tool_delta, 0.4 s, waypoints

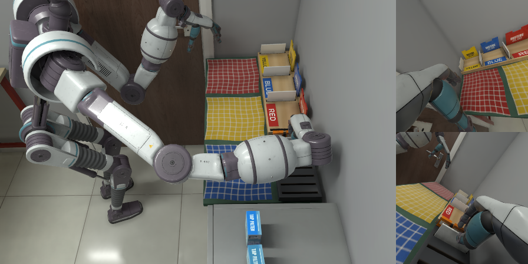R 285 1027 782, 1 94 34, 3 -34 94, 14, tips 22 41 153, 30 76 155, 6 75 155. L -46 923 1239, 0 100 0, -91 0 -41, 119, tips 21 14 152, 30 -130 154, 6 -130 154. Base. Camera 1125, -6 78 62, 100 8 0

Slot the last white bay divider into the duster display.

R500494519501500500500t500500500i500500499 L500500500
